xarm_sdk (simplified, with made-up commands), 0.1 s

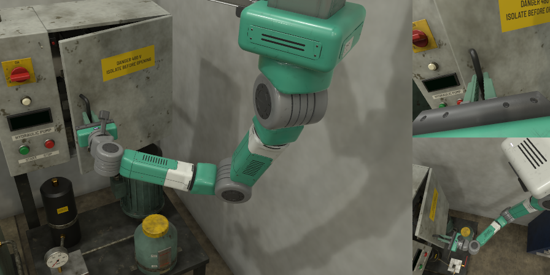R 624 -19 1242, 85 -52 4, -52 -85 0, 12. Base. Camera -222 709 1922, 41 -71 -57, -85 -53 5
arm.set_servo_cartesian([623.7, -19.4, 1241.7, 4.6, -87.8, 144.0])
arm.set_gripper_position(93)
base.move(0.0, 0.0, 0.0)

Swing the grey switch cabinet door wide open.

arm.set_servo_cartesian([572.1, -15.8, 1238.3, 178.5, -89.5, -27.9])
arm.set_gripper_position(0)
